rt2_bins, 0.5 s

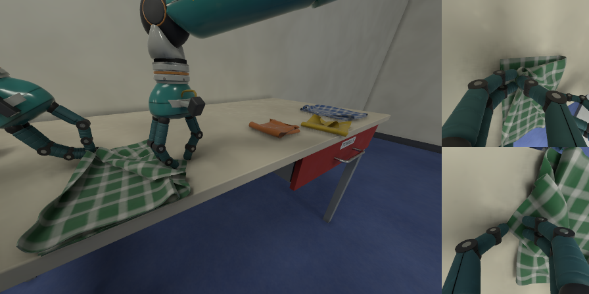R 470 90 818, -2 3 -100, -72 70 4, 21, tips 0 -19 145, 12 19 147, -12 19 146. L 474 297 833, 25 -40 -88, 45 -76 48, 0, tips 0 11 146, 12 -5 147, -12 -3 147. Base. Head 0 26. Camera 192 0 975, 90 0 -44, 0 -100 0

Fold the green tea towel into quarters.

0 124 132 127 128 128 128 248 128 134 128 128 123 128 128 123 128 128 128 128 128 128 128 255 128 128 128 128 128 128 128 128 128 128 128 128 128 128
